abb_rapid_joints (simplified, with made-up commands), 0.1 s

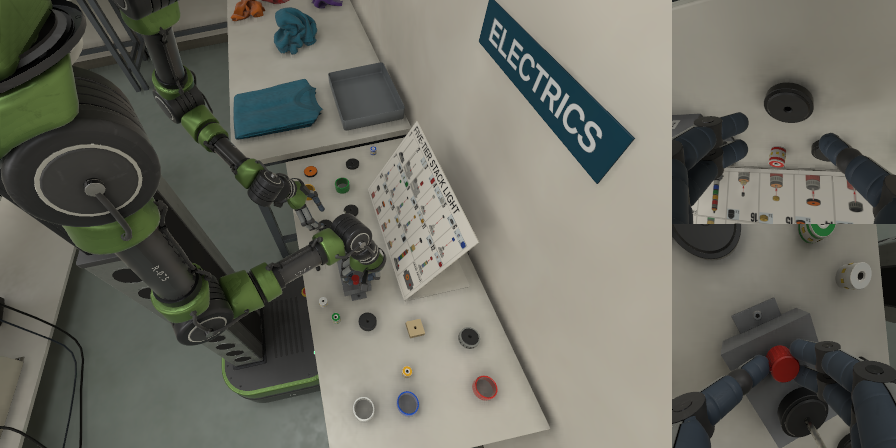R joints -23 -13 98 -15 -67 -138, 350 -106 57, -29 8 -95, -92 25 30, 16, tips 0 -19 146, 12 13 147, -12 14 147. L joints -55 -33 106 -45 -81 -30, 283 126 61, 44 -21 -87, 30 95 -8, 55, tips 0 36 146, 12 -35 146, -12 -35 146. Torso joints 740. Base. Camera 301 -519 947, 3 56 -83, 98 -18 -9
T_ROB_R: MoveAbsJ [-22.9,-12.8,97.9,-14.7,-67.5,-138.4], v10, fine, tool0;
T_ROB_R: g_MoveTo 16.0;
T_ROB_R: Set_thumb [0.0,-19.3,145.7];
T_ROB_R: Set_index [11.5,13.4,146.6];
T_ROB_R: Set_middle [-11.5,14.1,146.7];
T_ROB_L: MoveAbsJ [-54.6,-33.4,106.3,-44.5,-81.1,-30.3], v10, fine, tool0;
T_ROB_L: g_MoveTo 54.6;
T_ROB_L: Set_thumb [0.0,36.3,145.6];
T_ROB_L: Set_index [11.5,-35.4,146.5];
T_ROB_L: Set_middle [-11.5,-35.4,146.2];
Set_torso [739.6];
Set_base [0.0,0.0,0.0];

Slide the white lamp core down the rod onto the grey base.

T_ROB_R: MoveAbsJ [-23.2,-12.7,97.6,-22.1,-77.5,-107.2], v300, fine, tool0;
T_ROB_R: g_MoveTo 0.0;
T_ROB_R: Set_thumb [0.0,-6.2,140.6];
T_ROB_R: Set_index [11.5,8.2,143.9];
T_ROB_R: Set_middle [-11.5,8.5,143.7];
T_ROB_L: MoveAbsJ [-54.6,-33.4,106.3,-44.5,-81.1,-30.2], v10, fine, tool0;
T_ROB_L: g_MoveTo 55.0;
T_ROB_L: Set_thumb [0.0,36.4,145.6];
T_ROB_L: Set_index [11.5,-34.7,146.4];
T_ROB_L: Set_middle [-11.5,-34.8,146.1];
Set_base [0.1,0.0,0.0];
